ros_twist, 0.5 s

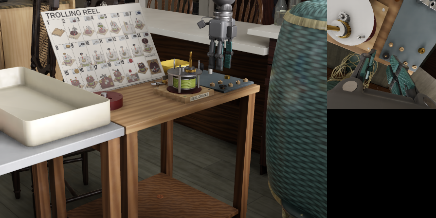R 519 -198 101, 1 1 -100, 4 -100 -1, 40. Camera -362 1102 473, 62 -71 -33, -75 -66 1

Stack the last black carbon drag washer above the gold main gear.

twist: {linear: {x: -0.012, y: -0.027, z: -0.085}, angular: {x: 0.00, y: 0.00, z: 0.00}}
gripper: {position: 0.040}
